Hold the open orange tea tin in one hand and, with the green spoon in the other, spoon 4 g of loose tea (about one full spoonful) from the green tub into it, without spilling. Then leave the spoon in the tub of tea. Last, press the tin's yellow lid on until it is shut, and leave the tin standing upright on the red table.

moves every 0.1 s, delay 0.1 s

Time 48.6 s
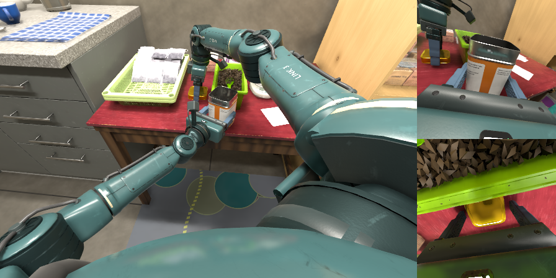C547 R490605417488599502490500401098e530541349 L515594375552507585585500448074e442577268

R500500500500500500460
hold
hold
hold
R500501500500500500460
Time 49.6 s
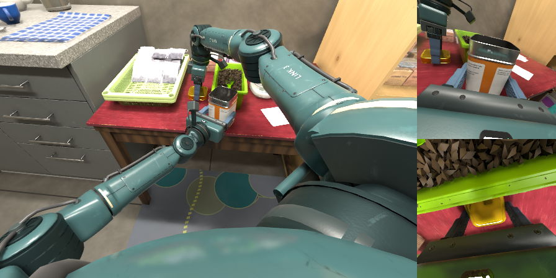C547 R490605417488599502490500401081e530541349 L515594375552507585585500448074e442577268

hold
hold
hold
hold
hold
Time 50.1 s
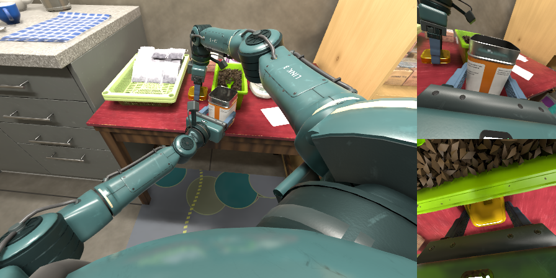C547 R490605417488599502490500401081e530541349 L515594375552507585585500448074e442577268

hold
hold
hold
hold
hold
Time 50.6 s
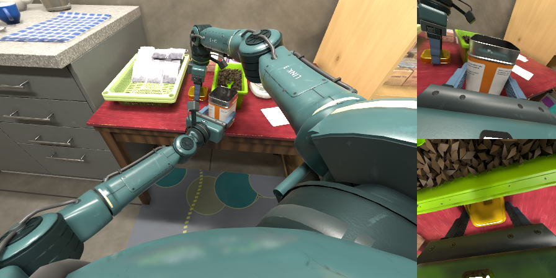C547 R490605417488599502490500401081e530541349 L515594375552507585585500448074e442577268

hold
hold
hold
hold
hold
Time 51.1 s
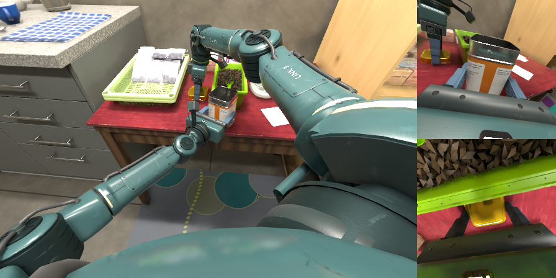C547 R490605417488599502490500401081e530541349 L515594375552507585585500448074e442577268

hold
hold
hold
hold
hold
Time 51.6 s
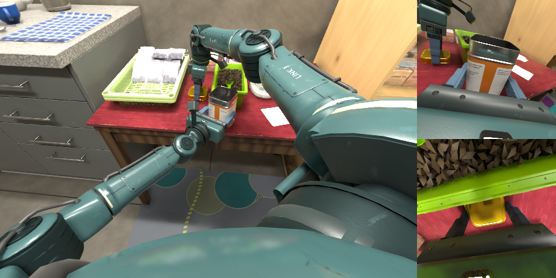C547 R490605417488599502490500401081e530541349 L515594375552507585585500448074e442577268

hold
hold
hold
hold
hold
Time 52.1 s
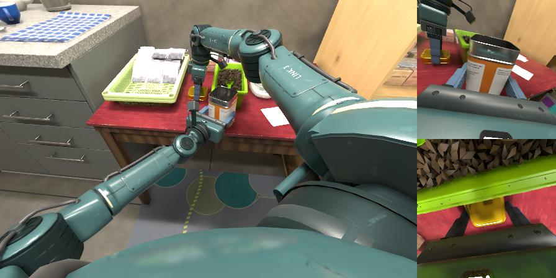C547 R490605417488599502490500401081e530541349 L515594375552507585585500448074e442577268

hold
hold
hold
hold
hold
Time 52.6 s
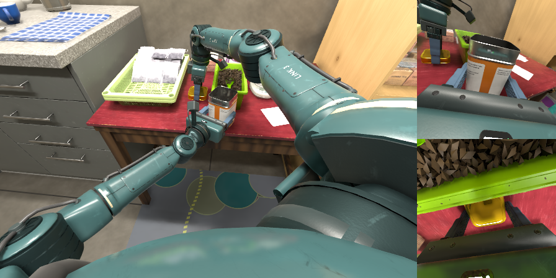C547 R490605417488599502490500401081e530541349 L515594375552507585585500448074e442577268

hold
hold
hold
hold
hold
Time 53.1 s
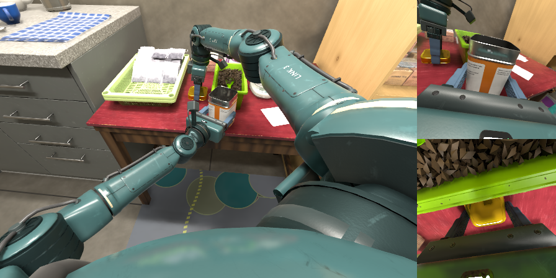C547 R490605417488599502490500401081e530541349 L515594375552507585585500448074e442577268

hold
hold
hold
hold
hold
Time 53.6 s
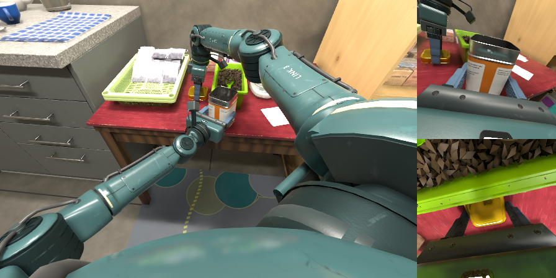C547 R490605417488599502490500401081e530541349 L515594375552507585585500448074e442577268

hold
hold
hold
hold
hold
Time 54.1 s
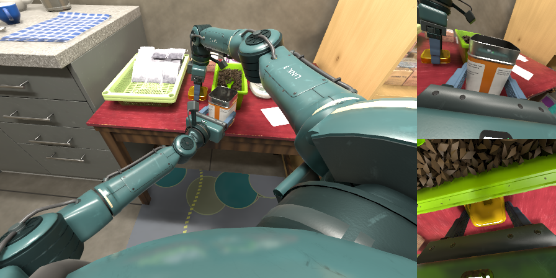C547 R490605417488599502490500401081e530541349 L515594375552507585585500448074e442577268

hold
hold
hold
R500497500
R500491500
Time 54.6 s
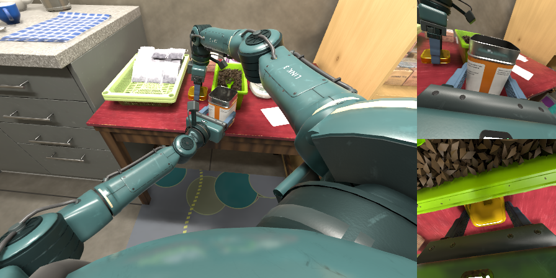C547 R490604417488599502490500401081e530541349 L515594375552507585585500448074e442577268

R500481499
R500472497
R500462495500499500500
R501456491499497500500
R505457485499493500500e522470498
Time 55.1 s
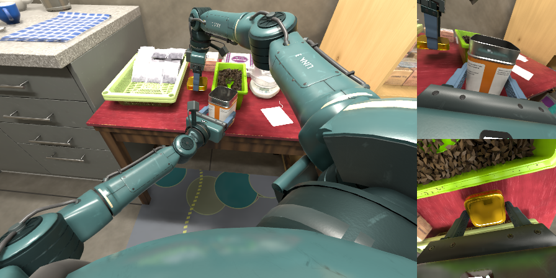C547 R490590415488599502491501400081e534534349 L515594374552507585585500448074e442577268

R508461479499488500500
R513466472499481500500
R517472468499475500500
R520475465499472501500
R520477464499470500500
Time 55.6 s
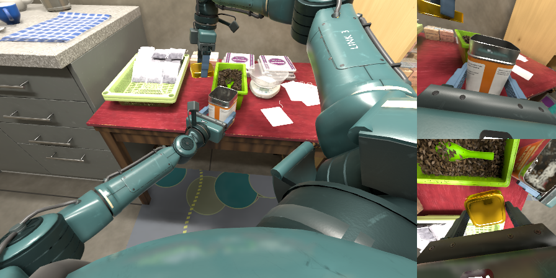C547 R496572402488599498523500403081e551521347 L515594374552507585585500448074e442577268

R520481464499470500500
R521485464499470500500
R521490465499471500500
R519494467499472500500
R517497472499476500500
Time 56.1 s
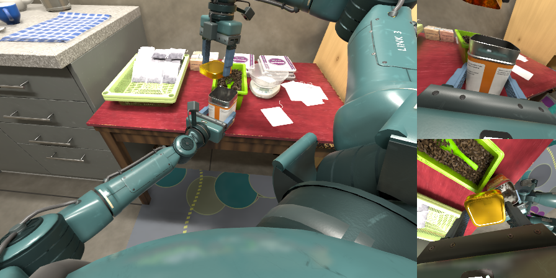C547 R507564383491599492569501428081e570520342 L515594374552507585585500448074e442577268

R514500478499481500500
R508502485499488500500
R504503492499494500500
hold
R501501499500499499500
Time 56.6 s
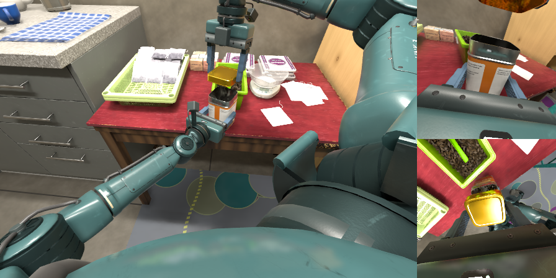C547 R513564374493599490585500447081e578523339 L515594374552507585585500448074e442577268

hold
R500500500500500500500
hold
hold
hold
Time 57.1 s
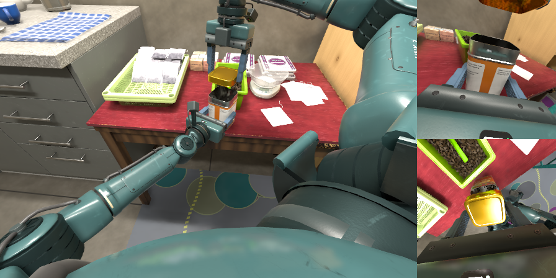C547 R513564374494599490585500448081e578523339 L515594374552507585585500448074e442577268

R500503500
R500506500
R500510500
R499513500500499500500
R499515500
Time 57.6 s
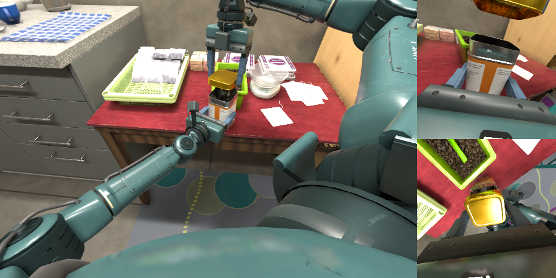C547 R513567374494599489585500448081e579524339 L515594374552507585585500448074e442577268

R500516500e502501499
R500514500
R500510500
R500507500
R500504500
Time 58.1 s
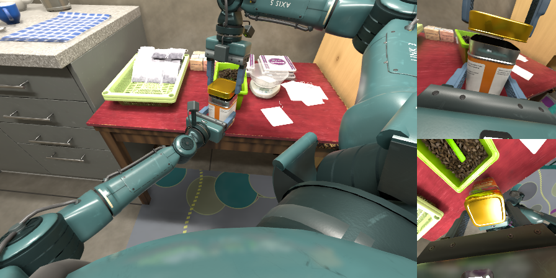C547 R513574374494599489586500448081e579525339 L515594374552507585585500448074e442577268

hold
hold
R500500500
hold
hold
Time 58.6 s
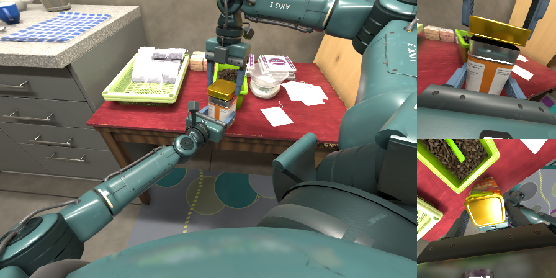C547 R512574374494599489586500448081e579525339 L515594374552507585585500448074e442577268

hold
hold
R500501500
R500503500
R500505500
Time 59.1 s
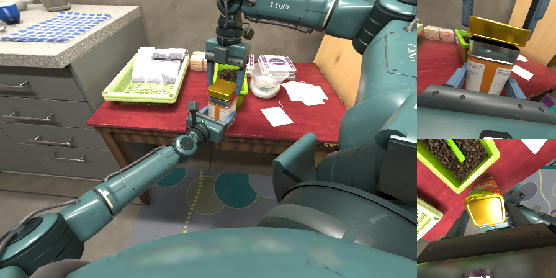C547 R512575374494599489586500448081e579525339 L515594374552507585585500448074e442577268

R500506500
R500506500
R500506500
R500506500
R500506500
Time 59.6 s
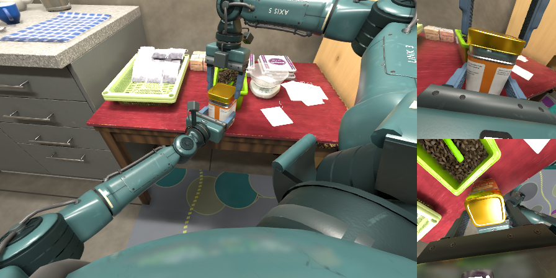C547 R512578374494599489586500448081e579526339 L515594374552507585585500448074e442577268

R500506500
R500505500
R500500500
hold
hold
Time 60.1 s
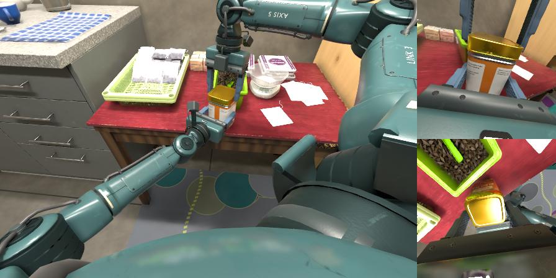C547 R512579374494599490586500448081e579527339 L515594375552507585585500448074e442577268

hold
hold
hold
hold
hold
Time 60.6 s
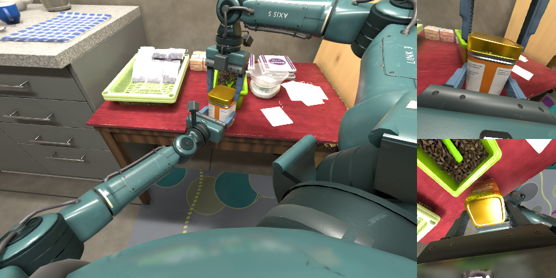C547 R512579374494599490586500448081e579527339 L515594375552507585585500448074e442577268

hold
hold
R500502500
R500505500
R500507500
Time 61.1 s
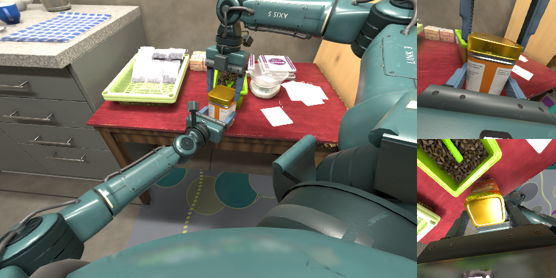C547 R512579374494599490586500448081e579527339 L515594375552507585585500448074e442577268

R500509500
R500510500
R500512500
R500514500
R500516500
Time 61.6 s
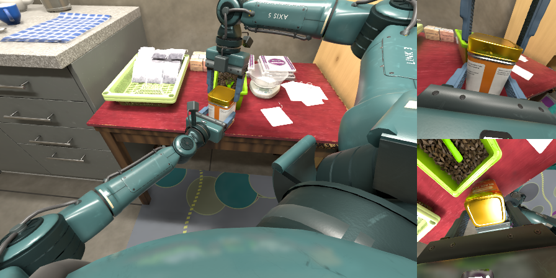C546 R512580374494599490586500448081e580527340 L515594375552507585585500448074e442577268

R500516500
hold
hold
hold
hold
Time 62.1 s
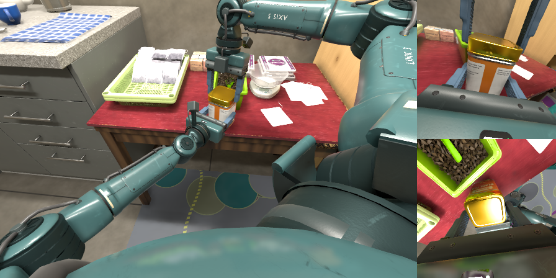C546 R512580374494599490586500448081e579527340 L515594375552507585585501448074e442577268

hold
L500500500500500499490
R499512500
R499508500
R499506500
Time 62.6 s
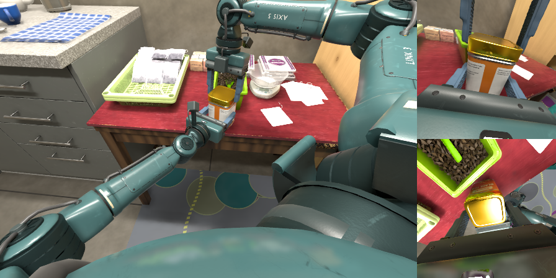C546 R512580374494599490586500448081e579527340 L515594375552507585585501448073e442577268

R500504500500500500521 L500500500500500500527
R500503500
hold
hold
L500500500
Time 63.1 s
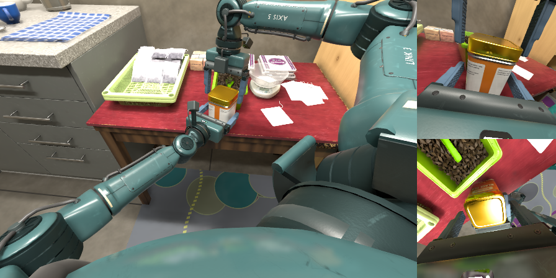C547 R513581374494599490586500448102e580527339 L515594374552507585585501448100e442577268

hold
R500499500
R500496500 L499500497
R500490501 L497499494
R499481501 L493498490
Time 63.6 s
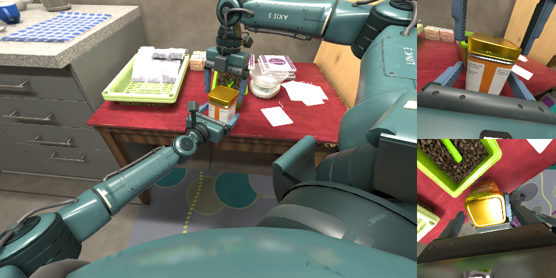C547 R513580374494599490586500448102e580527339 L515594374552507585585500448100e441577268

R499473500 L490498486
R499466500 L488496481
R500462500 L486494477
R500464501 L485491475
R500469500e495487499 L485488474
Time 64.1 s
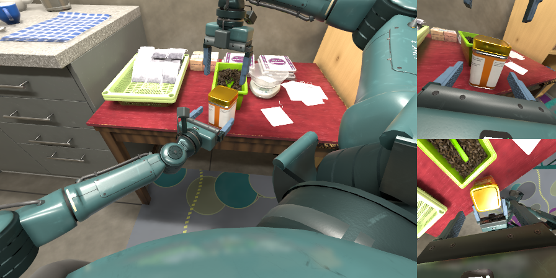C547 R512563374494599490586500448102e578523339 L508592364552507585585501448100e428572267

R500478500 L486487476
R500486500 L488487480
R500494501 L491491486
R500498500 L494493491500500499500e489490497
R500500500 L498497495e495494499
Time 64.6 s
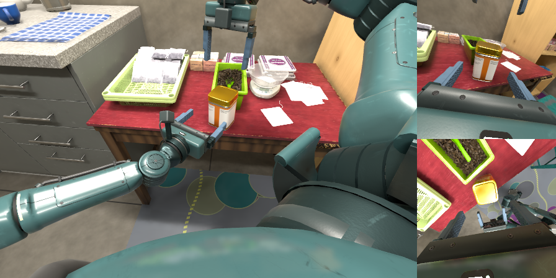C547 R513555374494599490586500448102e577519339 L502586354552507585585501448100e415565263

Le499498500
hold
hold
hold
hold
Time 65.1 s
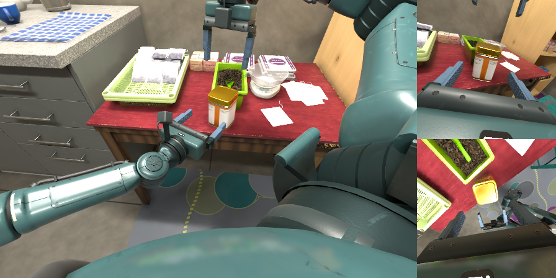C547 R513555374494599490586500448102e576519339 L502585353552507585585500448100e414563263

hold
hold
hold
hold
hold
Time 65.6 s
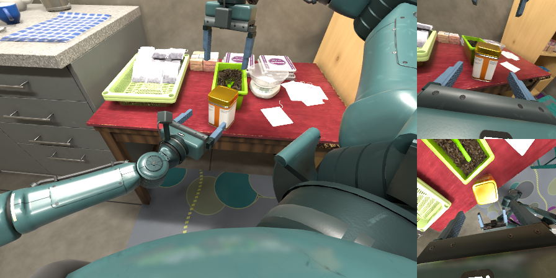C547 R512555374494599490586500448102e576519339 L502585353552507585585500448100e414563263

done
